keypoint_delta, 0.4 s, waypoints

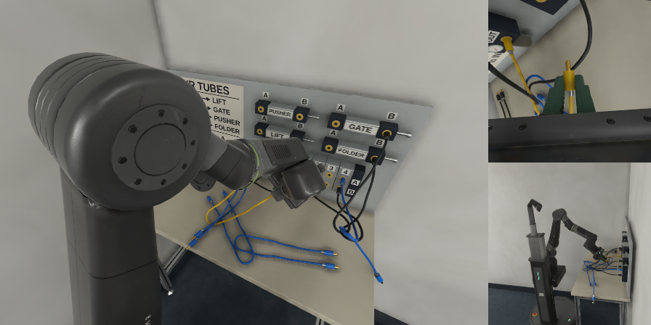R 111 481 483, -9 76 64, 59 56 -59, 13. Base. Head -63 37. Camera 1417, 0 60 80, 100 0 0

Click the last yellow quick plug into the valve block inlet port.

R564514550440477493426468519 B500500500 E501500
